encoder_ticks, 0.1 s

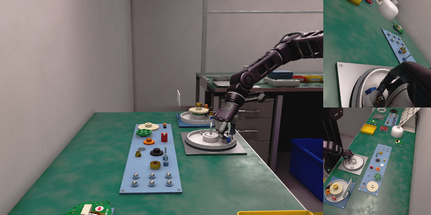R joints 81 83 -110 121 93 -30 -28, 373 -240 24, 1 4 -100, 58 82 4, 13, tips 14 21 91, 14 56 92, 5 38 53, -9 35 47, -18 35 43. Torso joints 599. Base. Camera 445 591 332, 16 -96 -24, -99 -16 -1
2971,2997,800,3421,3108,1711,1735,13,14,21,91,14,56,92,5,38,53,-9,35,47,-18,35,43,599,0,0,2048

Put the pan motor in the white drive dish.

2963,2994,796,3417,3104,1721,1733,0,13,25,89,16,49,89,5,38,53,-8,35,47,-18,34,43,599,0,0,2048
